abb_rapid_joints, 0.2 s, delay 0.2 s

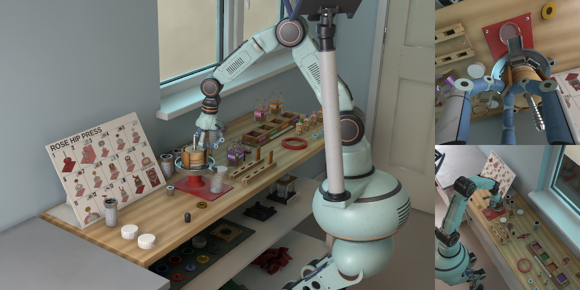R joints -21 20 105 -4 41 -22, 445 177 148, 8 4 -100, 71 70 8, 6, tips 0 -14 132, 7 7 130, -6 6 131. Torso joints 240. Base. Camera -819 1816 1041, 55 -74 -39, -80 -60 1
MoveAbsJ [-20.8,20.1,105.4,-3.9,40.8,-21.6], vmax, fine, tool0;
g_MoveTo 5.7;
Set_thumb [0.0,-13.6,132.1];
Set_index [7.3,6.5,130.3];
Set_middle [-6.4,6.4,130.9];
Set_torso [240.0];
Set_base [0.0,0.0,0.0];

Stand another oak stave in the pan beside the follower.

MoveAbsJ [-20.8,20.1,105.5,-4.0,40.6,-21.5], vmax, fine, tool0;
g_MoveTo 2.9;
Set_thumb [0.0,-13.6,133.1];
Set_index [6.3,6.5,130.3];
Set_middle [-5.4,6.4,130.9];
